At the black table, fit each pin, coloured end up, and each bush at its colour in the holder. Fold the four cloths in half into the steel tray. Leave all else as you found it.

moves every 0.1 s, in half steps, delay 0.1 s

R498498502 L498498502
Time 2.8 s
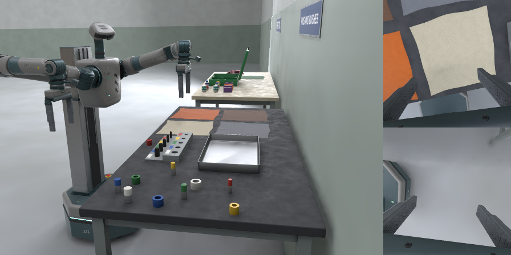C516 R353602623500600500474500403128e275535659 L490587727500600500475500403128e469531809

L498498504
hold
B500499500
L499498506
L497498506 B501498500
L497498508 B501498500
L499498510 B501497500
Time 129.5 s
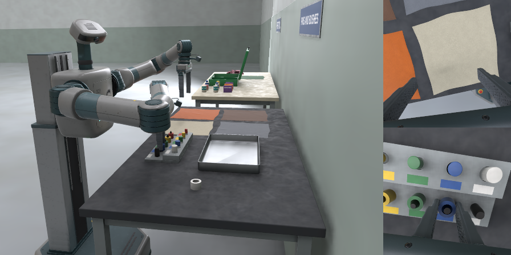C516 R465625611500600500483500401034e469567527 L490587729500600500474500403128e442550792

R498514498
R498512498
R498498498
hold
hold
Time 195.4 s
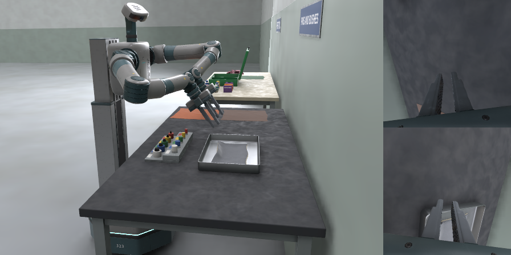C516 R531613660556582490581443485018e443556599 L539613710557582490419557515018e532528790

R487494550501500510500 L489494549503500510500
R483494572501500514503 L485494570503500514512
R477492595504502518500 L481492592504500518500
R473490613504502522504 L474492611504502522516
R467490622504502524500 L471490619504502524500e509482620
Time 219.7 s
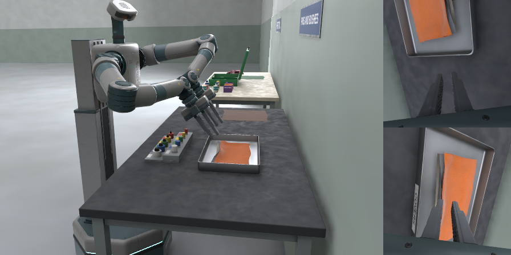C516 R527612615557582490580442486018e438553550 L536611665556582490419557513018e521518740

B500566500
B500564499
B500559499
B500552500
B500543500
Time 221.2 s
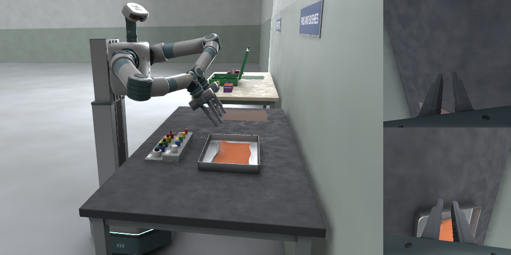C516 R535612662557582490581442486021e446553600 L543611711556582490419557513019e530518790

R518498544501500510500 L518502544501500508500
R528498566501500514504 L528500566501500512504
R541498591504500518500 L539500589504500518500
R548498606504500522505 L546498606504500522505e513486615
R551498616504500524500 L549498616504500524500
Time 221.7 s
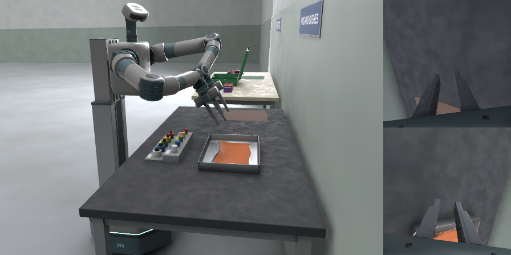C516 R540612673550586491585449485036e458555606 L548612722550586492415551514036e532517800

R552498620502500526504 L550498620502500526504
R552496622502500526500e627492604 L550500622504500526500
R552498622504498526504 L552500622504500526504
R552498622504498524500 L552500622504500526500
R552498620504500524504 L552500620504500526504
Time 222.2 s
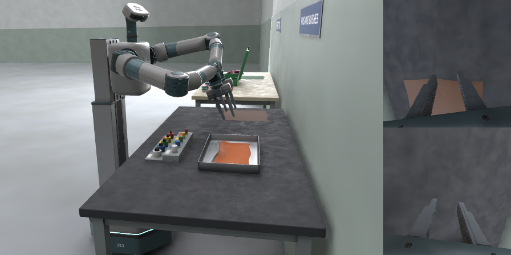C516 R551612696534594494593466484043e483554625 L559612745534594494408535516043e533515825

R552498622504500524500 L552498620504498526500e485508596
R552498622504500526505 L552498620504498526505e484508584
R552498622504498526500 L552498620504498524500
R552498620504498524504 L552500620504500524504
R552498620504500524500 L552500620504500524500
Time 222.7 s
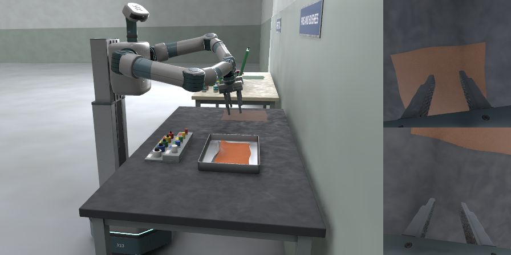C516 R561612720516599497597484484057e501553649 L569612769517598497403517516057e530517845

R552498620504500522500 L552500620504500526500
R552498620504500520500 L552500620504500522500e490526541
R551500618504500516500 L551500618504500518500e491520533
R549508612503500510500 L547506610e491518531
R544516602 L544516602
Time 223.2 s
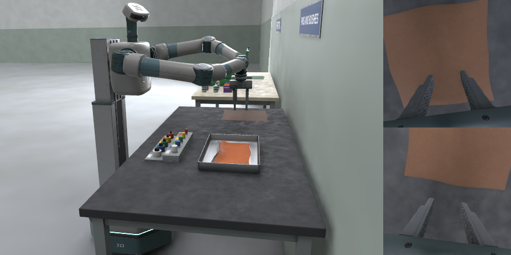C516 R572613744501600499599499484056e512551679 L580613793502600499401502516056e527521856

R536534583 L536534583
R528548562 L528548566
R520558538 L518558542
R512560523 L510558525500500500500
R505554510 L503554512
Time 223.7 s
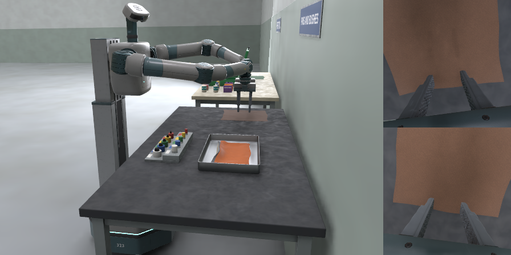C516 R579621758499600499599501484056e514552702 L587621808500600499401500516056e525527862

R500546504 L500544504e507524487
R498534500e495514515 L498534500e507518485
R498524498 L498522498e507514487
R498512498 L498512498
hold
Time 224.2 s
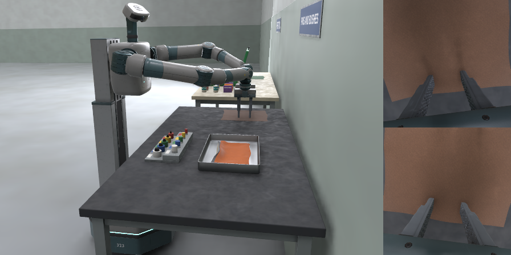C516 R580629759500600499599500484056e513557706 L587629809500600499401500516056e526532861

hold
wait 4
R495498494 L496496496
L495496494
hold
R496496496
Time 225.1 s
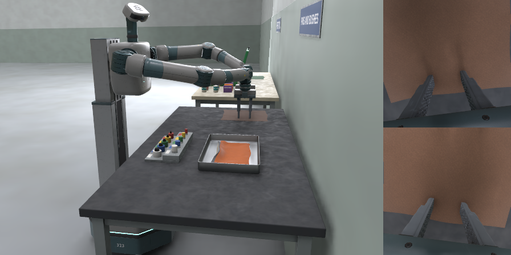C516 R580630759500600500599500484056e513557705 L587630809500600499401500516056e526532861

L498498498
hold
hold
hold
R498502498 L498502498
R498508498 L498508498
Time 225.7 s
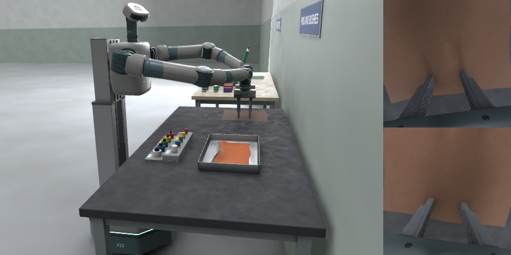C516 R580630759500600500599500484056e513557705 L587630808500600499401500516056e526532861

R496512498 L498512498
R496512498 L498512498
R496510498 L498510498
R498510498 L498508498
R498508498 L498506498
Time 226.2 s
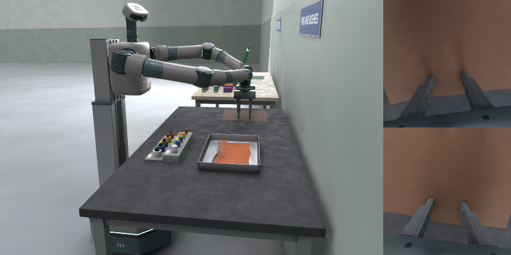C516 R579631759500600500599500484056e513558705 L587631808500600499401500516056e526533860

R498506498500500500492 L498506500500500500492
hold
L498504498
hold
R498504498500500500492 L498504498500500500492
